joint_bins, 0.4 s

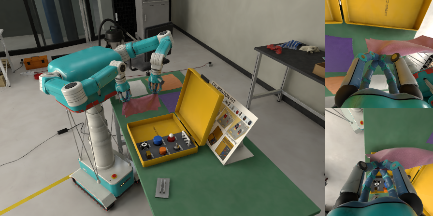R joints 99 32 -67 110 98 -88 79, 347 4 193, 5 11 -99, 93 35 8, 6, tips 0 -9 123, 8 0 121, 0 10 123, -9 0 122. L joints 103 62 -85 108 -66 79 -4, 423 172 194, -6 -12 -99, 36 -93 9, 0, tips 0 6 120, 9 0 121, 0 -7 120, -4 0 119. Torso joints 385. Base. Camera 1292 -799 952, -53 64 -56, 77 63 -1

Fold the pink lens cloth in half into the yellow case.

126 112 120 113 117 134 136 0 128 128 128 128 128 128 128 128 128 128 128 128 117 133 125 122 120 126 107 0 128 128 128 128 128 128 128 128 128 128 128 128 128 128 128 128
